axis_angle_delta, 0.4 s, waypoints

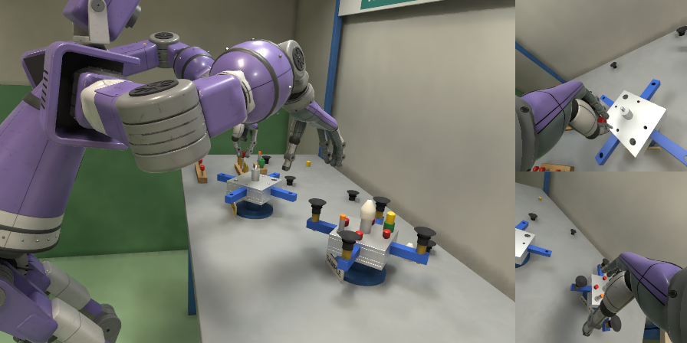R 433 -370 251, 0 0 -100, 100 0 0, 96, tips 15 -12 123, 21 106 124, 4 106 125, -13 107 122. L 490 -16 173, -1 0 -100, -100 -4 1, 7, tips 15 -34 124, 24 -54 125, 7 -58 125, -11 -43 56. Base. Camera -81 -939 468, 53 79 -31, 84 -54 6

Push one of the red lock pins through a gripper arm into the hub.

right position: 0.0 0.0 0.0; thumb: 0.0 0.0 0.0; ring: 0.0 0.0 0.0
left position: 0.0 -0.3 -1.5; rotation: -0.69 -0.71 -0.15 0.4; gripper: 0.0; thumb: 0.1 -1.0 -0.3; index: -0.1 0.4 -0.1; middle: 0.0 0.6 -0.3; ring: 0.0 0.0 0.0
base: 0.0 0.0 0.0
